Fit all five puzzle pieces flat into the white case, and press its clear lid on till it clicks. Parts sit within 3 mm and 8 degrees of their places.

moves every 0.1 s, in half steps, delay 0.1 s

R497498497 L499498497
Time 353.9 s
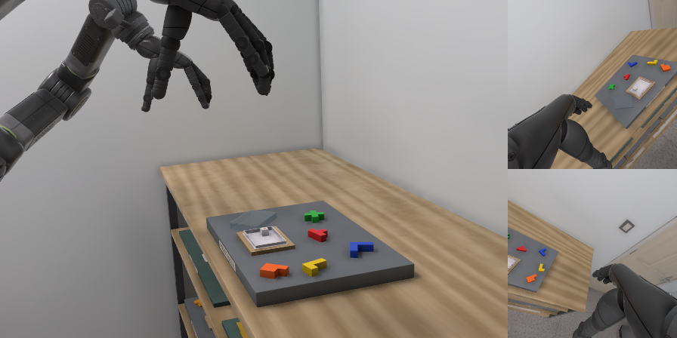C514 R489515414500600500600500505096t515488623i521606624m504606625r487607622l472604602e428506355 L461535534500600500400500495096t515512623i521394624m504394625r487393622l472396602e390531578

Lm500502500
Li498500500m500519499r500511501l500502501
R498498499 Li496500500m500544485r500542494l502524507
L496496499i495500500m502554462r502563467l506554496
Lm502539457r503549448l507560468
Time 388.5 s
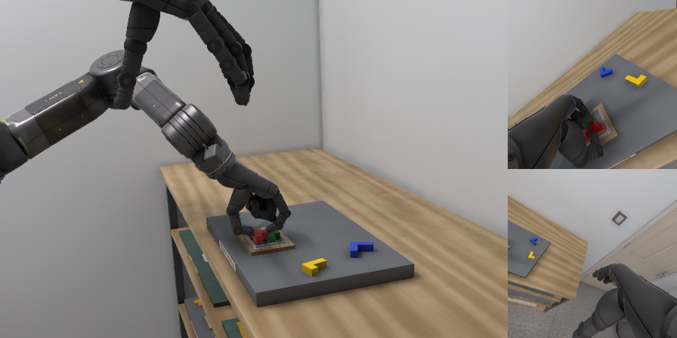C514 R484515393500600500600500505096t515488623i521606624m504606625r487607622l472604602e421512341 L500588486501600498404501472011t518472607i518436608m506455563r490457556l478458551e431522544

L498506499
hold
hold
L497498501
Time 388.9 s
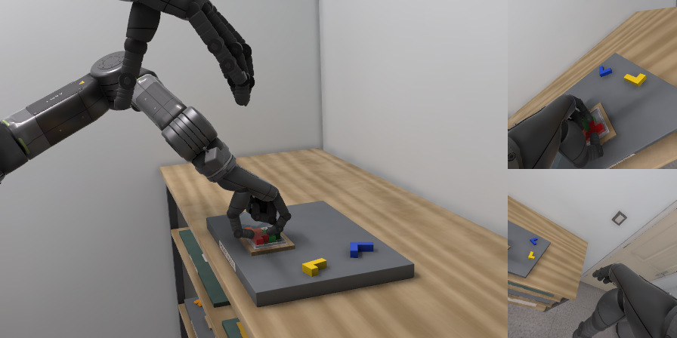C514 R484515393500600500600500505096t515488623i521606624m504606625r487607622l472604602e421512341 L500590486501600498404501472011t518472607i518436608m506455563r490457556l478458551e431522544

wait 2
Lt500497498i501504498
Lt501500500i500501500
Lt500501500i500499500
Lt500502500i500498500
Lt499503500i500497500
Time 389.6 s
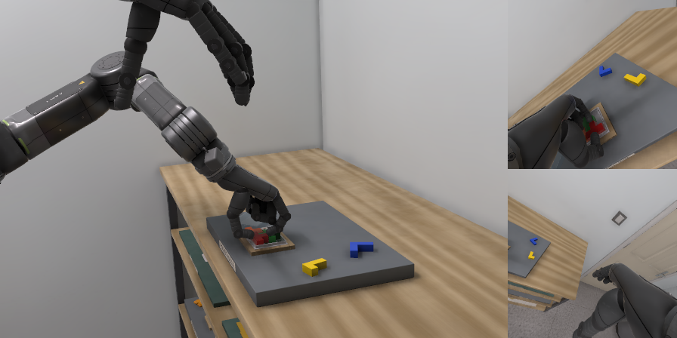C514 R484515393500600500600500505096t515488623i521606624m504606625r487607622l472604602e421512341 L500590486501600498404501472012t518472607i518436608m506455563r490457556l478458551e431522544

Li499496500m500501505r500500503l500501501
Lm500500506r500501504l501502505
Lm500501506r500501503
Lr500500502
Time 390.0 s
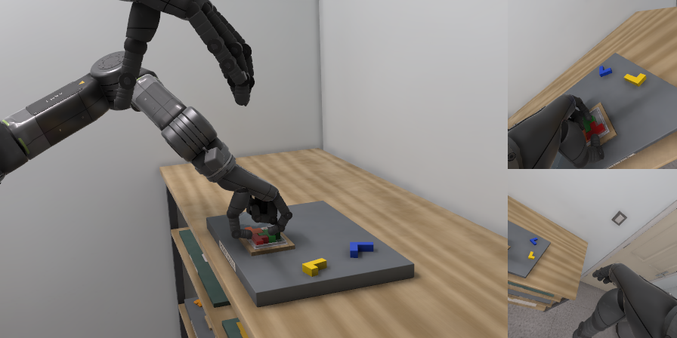C514 R484515393500600500600500505096t515488623i521606624m504606625r487607622l472604602e421512341 L500590486501600498404501472016t517475607i517432608m506456567r490458558l478460553e431522544

Lr500500502
Ll500500501
Lr500501501
Lr500501501
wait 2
L498492499t500503500i500497500m500500501r500500501l500500501
L499484497500502500500i500497499m500500503r500500502l500500502
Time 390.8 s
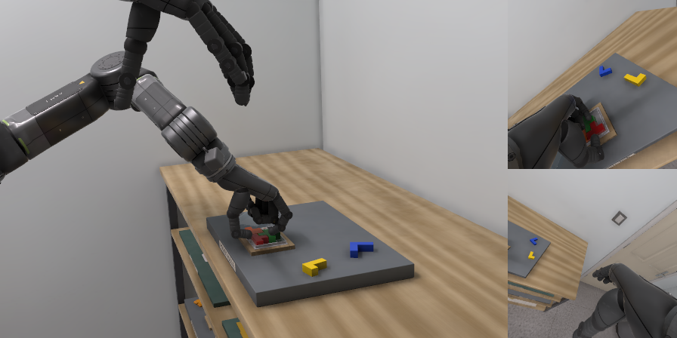C514 R484515393500600500600500505096t515488623i521606624m504606625r487607622l472604602e421512341 L500590486501600498404501472016t517475607i517431608m506457570r490459562l478461557e431522544

L505474491500512500500r500500502
L512470479500528500500r500500502
L530470456502560501500m500499501r500500502l501500501
L544474433502586501500e519524488
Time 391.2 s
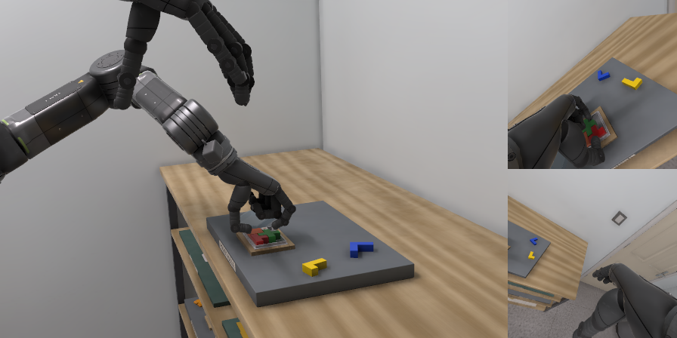C514 R484515393500600500600500505096t515488623i521606624m504606625r487607622l472604602e421512341 L501586484501600498402500480020t517478607i517428607m506457573r490459564l478461559e431522544

L550484425500598500500m500500501e532538478
L550492425500598500500e537548469
L548500428501594498500
L548504428499592497500e554588441
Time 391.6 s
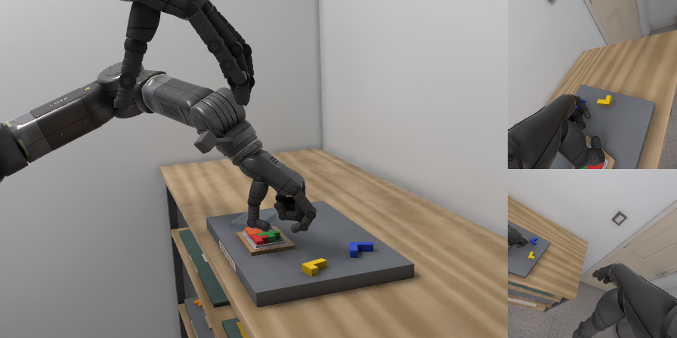C514 R484515393500600500600500505096t515488623i521606624m504606625r487607622l472604602e421512341 L510583470499600500407499538021t517478607i517428607m506457574r490459566l479461559e436528540

L542510433499586497500e556604425
L532516450498568499500e545586427
R497496501 L518514468499546497500
L508510486499524497500
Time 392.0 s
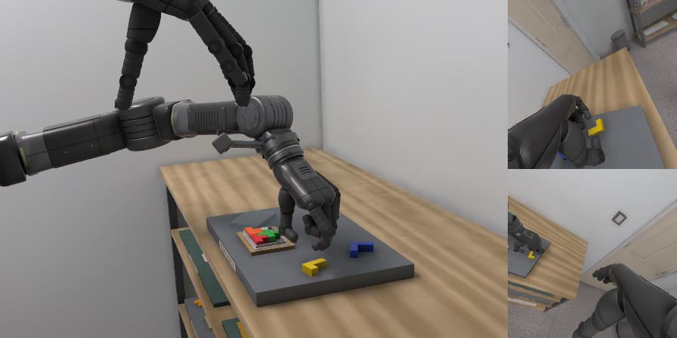C514 R484515393500600500600500505096t515488623i521606624m504606625r487607622l472604602e421512341 L518585458499600500441499581021t517478607i517428607m506457574r490459566l479461559e446544527

L501506496
hold
hold
hold
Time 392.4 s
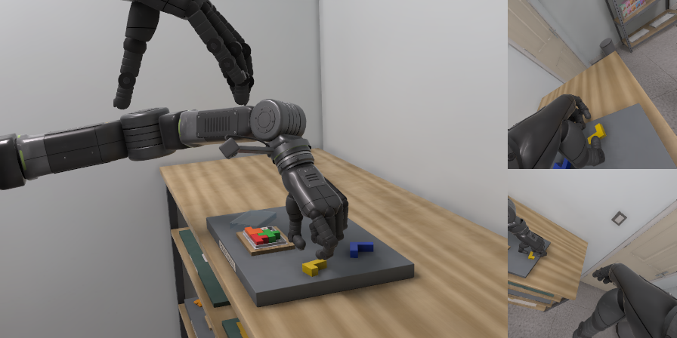C514 R484515393500600500600500505096t515488623i521606624m504606625r487607622l472604602e421512341 L520587456500600500450500587021t517478607i517428607m506457574r490459566l479461559e447547523

L497506501
L497512501
L497520503502500501500
L499520504
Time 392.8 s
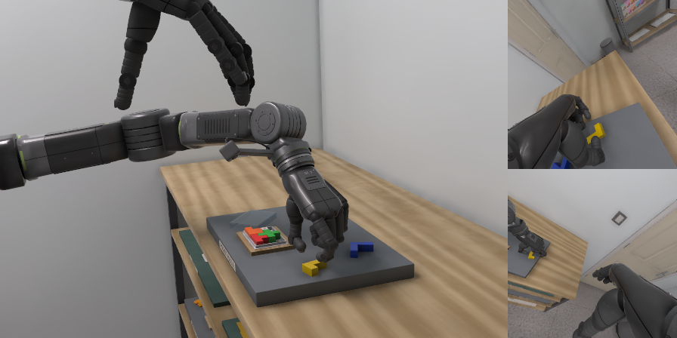C514 R484515393500600500600500505096t515488623i521606624m504606625r487607622l472604602e421512341 L520588456500600500450500587021t517478607i517428607m506457574r490459566l479461559e447548524

L497516501
L497510501
L497506501
hold
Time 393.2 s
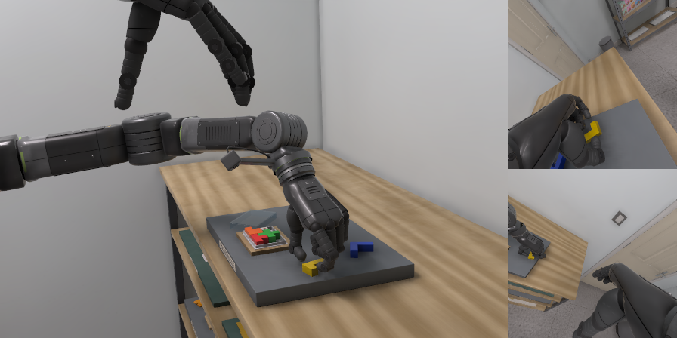C514 R484515393500600500600500505096t515488623i521606624m504606625r487607622l472604602e421512341 L520592456500600501450499587021t517478607i517428607m506457574r490459566l479461559e447549523

hold
L497498501
Lt500495499i500505500
hold
Li500505501
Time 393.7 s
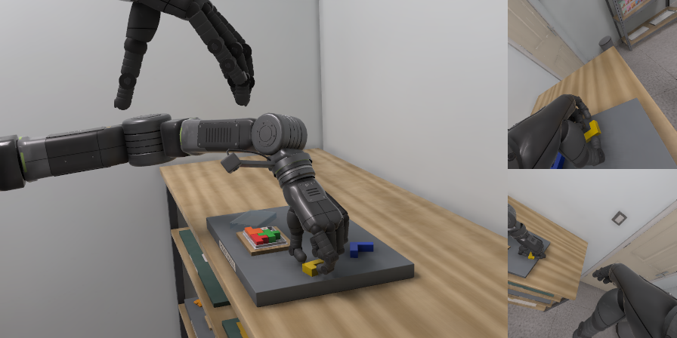C514 R484515393500600500600500505096t515488623i521606624m504606625r487607622l472604602e421512341 L520592456500600501450499587019t517477607i517429607m506457574r490459566l479461559e447550524

Lt500498500i500505500
Li501505500
Lt500498501i501505500
Lt500499500i500501500
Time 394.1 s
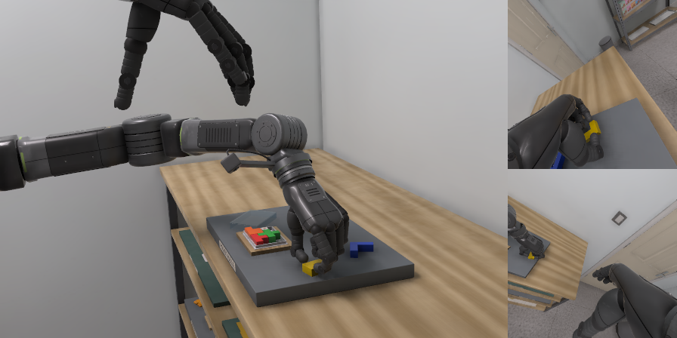C514 R484515393500600500600500505096t515488623i521606624m504606625r487607622l472604602e421512341 L520592456500600500450499587012t517473606i518436608m506457574r490459566l479461559e447550524

Lt500498499i500502499m500500499
Lt501495497i501505497m500500497r500500497l500500497
Lt501493497i502508496
Lt500494497i501508496m500500497r500500497l501500497
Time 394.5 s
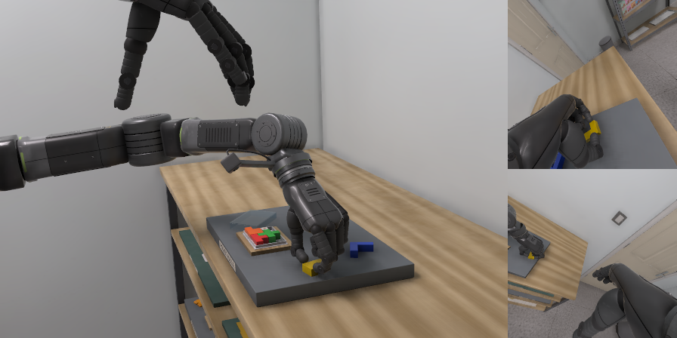C514 R484515393500600500600500505096t515488623i521606624m504606625r487607622l472604602e421512341 L520592456500600500450499587011t518472607i518436608m506457573r490459565l479461559e447550524

Lt500492497i501510496m500500497r500500497l501499498
Lm500500497l501499498
Lm500500497r500500497l500500498
Lm500500497l500500498
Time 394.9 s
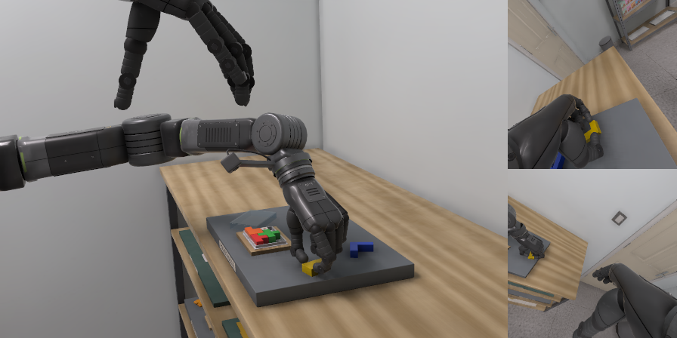C514 R484515393500600500600500505096t515488623i521606624m504606625r487607622l472604602e421512341 L520592456500600500450499587011t518472607i517436608m506457569r490459561l479460555e447550524

L497498501t500492496m500500497r500499497l500500498
L497492501
L497482501m500499497r500499498l500499498
L497470503498498499500
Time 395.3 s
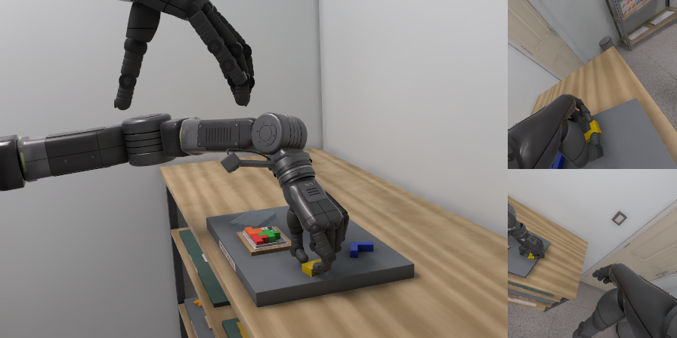C514 R484515393500600500600500505096t515488623i521606624m504606625r487607622l472604602e421512341 L520592456500600501450499587011t518472607i517436609m506457565r490459558l479460553e447550524

L496462505498492499500
L494460511500478500500m500499499r500499499l500499499
L492462516500460500500e486458527
L488474525500436500500
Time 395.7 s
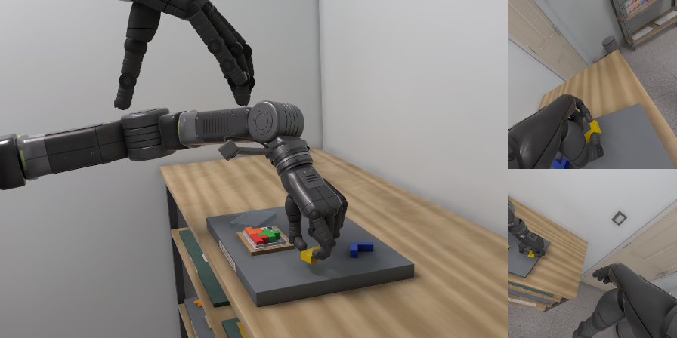C514 R484515393500600500600500505096t515488623i521606624m504606625r487607622l472604602e421512341 L519586456500600500445500584011t518472607i517436609m506455563r490458557l478459551e447546525

L486482531500416500500
L483494534500406500500
L483496534500402500500
L484498537498398499500e490448486
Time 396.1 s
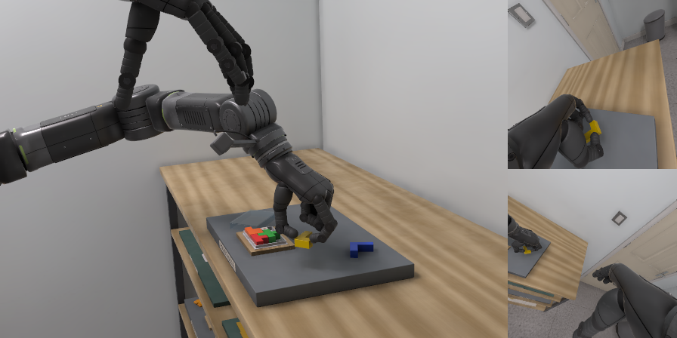C514 R484515393500600500600500505096t515488623i521606624m504606625r487607622l472604602e421512340 L517583462500600500412500547012t518472607i517436609m506455562r490457556l478458551e443536532

L483496539498394499500e497452469
L481496540498388499500e502460456
L481498540499386502500e512476440
L481496538500386500500e515486433
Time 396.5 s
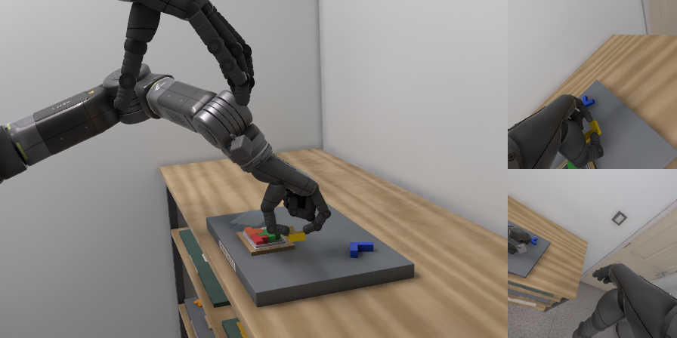C514 R484515393500600500600500505096t515488623i521606624m504606625r487607622l472604602e421512341 L514583469500600499402500480012t518472607i517436609m506455562r490457556l478458551e441527528

L481498540500386500500e518498430
L481498540500386500500e518508430
L481500540499388502500e518516430
L480500537499392502500
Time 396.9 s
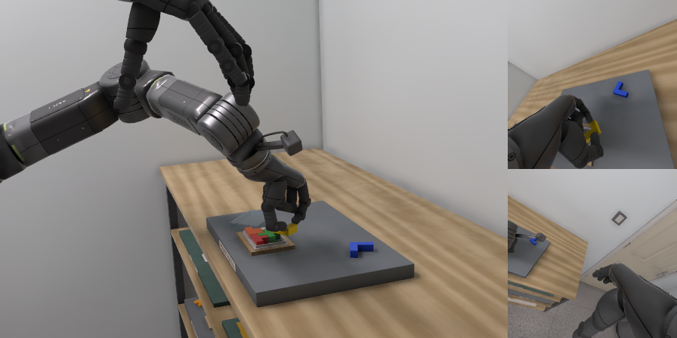C514 R484515393500600500600500505096t515488623i521606624m504606625r487607622l472604602e421512341 L511583477502600499443500418012t518472607i517436609m506455562r490457556l478458551e444526516

L478500535499398502500
L482506530499414502500
L487508523500432500500
L490508515500456500500
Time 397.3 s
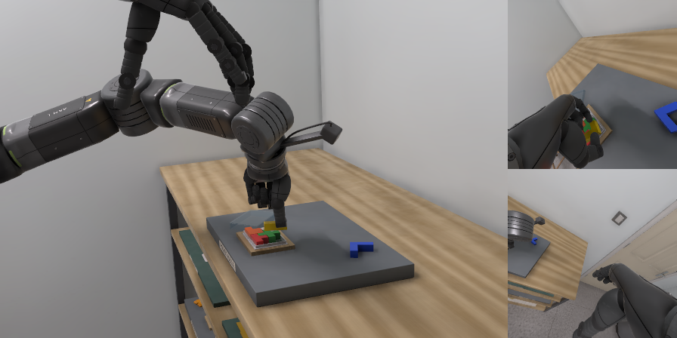C514 R484515393500600500600500505096t515488623i521606624m504606625r487607622l472604602e421512341 L509583483503600500506500400012t518472607i517436609m506455562r490457556l478458551e446530506

L493508508500476500500
L496506505
L497506503
hold
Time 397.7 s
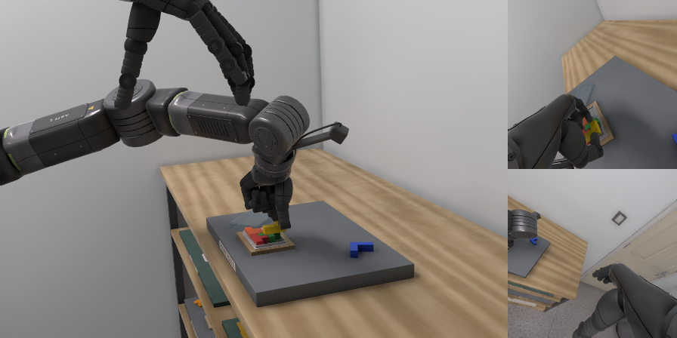C514 R484515393500600500600500505096t515488623i521606624m504606625r487607622l472604602e421512341 L508585485503600500527500404012t518472607i517436609m506455562r490457556l478458551e447534503

hold
hold
L497504501499500502500
L495510502
L495514502
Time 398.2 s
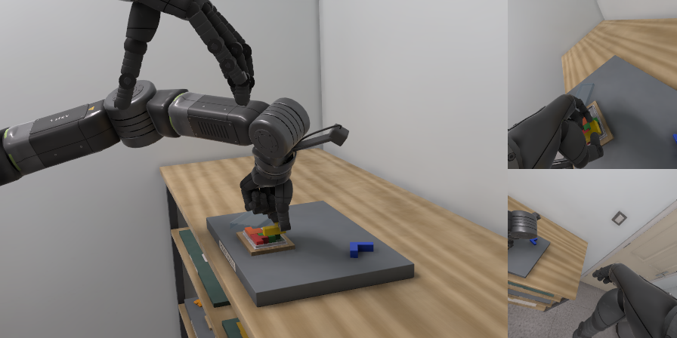C514 R484515393500600500600500505096t515488623i521606624m504606625r487607622l472604602e421512341 L508585485502600500526500404012t518472607i517436609m506455562r490457556l478458551e447534504

L497510503
L495506502
L492502503
L492500505
